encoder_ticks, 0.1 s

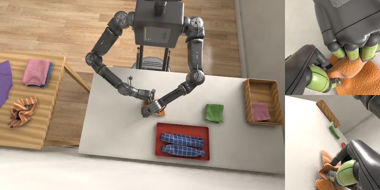R joints 52 39 -69 100 105 -37 -65, 444 7 34, 19 45 -87, -9 89 44, 0, tips 13 37 124, 16 56 127, 7 45 63, -10 43 56, -22 42 51. L joints 78 10 -84 63 85 -78 -32, 530 19 28, -5 42 -91, -9 90 42, 3, tips 15 -30 126, 17 -50 125, 6 -45 63, -10 -43 56, -22 -42 51. Torso joints 371. Base. Camera 750 -16 1125, -29 -3 -96, -12 99 0
2635,2490,1261,3182,3240,1625,1314,0,13,37,124,16,56,127,7,45,63,-10,43,56,-22,42,51,2935,2162,1092,2763,3012,1161,1679,3,15,-30,126,17,-50,125,6,-45,63,-10,-43,56,-22,-42,51,371,0,0,2048

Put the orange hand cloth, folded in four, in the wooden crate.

2676,2485,1229,3193,3186,1612,1381,17,15,17,125,15,76,127,7,42,70,-10,40,61,-22,41,56,2923,2191,1113,2789,3022,1186,1668,18,15,-17,125,15,-73,127,6,-46,70,-10,-41,64,-21,-40,58,371,0,0,2048
